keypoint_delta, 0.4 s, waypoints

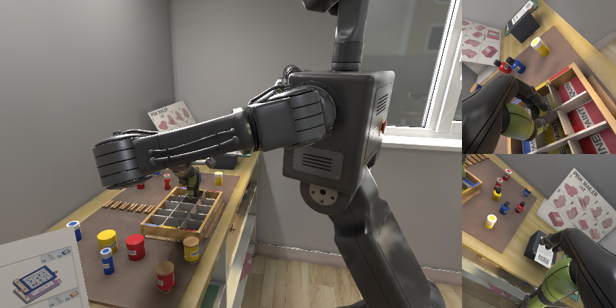R 141 251 1126, 1 100 0, -97 1 23, 96, tips 15 -12 123, 21 106 124, 4 106 125, -13 107 122, -28 104 102. L -133 446 843, -2 100 5, -15 5 -99, 10, tips 14 -35 125, 23 -59 126, 5 -60 125, -10 -42 57, -22 -41 51. Base. Camera 1301, 0 33 94, 100 0 0

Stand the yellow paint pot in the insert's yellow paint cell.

R500500500 L481459549498501477506501512t501509500i501491500m501492500r500501505l501502507
